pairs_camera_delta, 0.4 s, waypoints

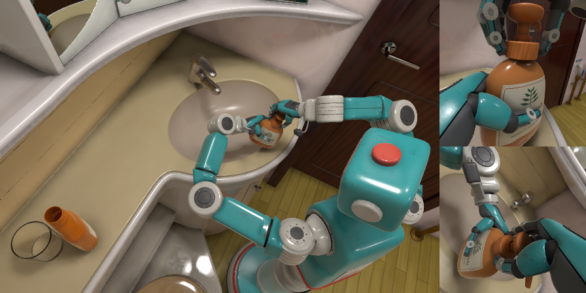R 157 -70 787, -24 46 85, -69 -70 19, 28, tips 10 12 82, 14 50 83, 3 50 83, -8 49 80, -18 50 72. L 146 -41 847, 70 57 44, -47 82 -31, 35, tips 20 -7 81, 13 -53 82, 2 -51 83, -10 -50 80, -19 -46 72. Camera 1630, 10 -49 -87

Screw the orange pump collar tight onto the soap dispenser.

R: position x=+0 y=+0 z=+0 grip=-19 thumb thumb_x=+5 thumb_y=+38 thumb_z=-21 index index_x=-1 index_y=-22 index_z=-8 middle middle_x=+1 middle_y=-11 middle_z=-4 ring ring_x=+0 ring_y=-3 ring_z=+0 little little_x=+0 little_y=-3 little_z=+0 | L: position x=+0 y=+0 z=+0 grip=-15 thumb thumb_x=-1 thumb_y=-52 thumb_z=-37 index index_x=+0 index_y=+30 index_z=-13 middle middle_x=+1 middle_y=+16 middle_z=-6 ring ring_x=+1 ring_y=+8 ring_z=-2 little little_x=+1 little_y=+0 little_z=+0
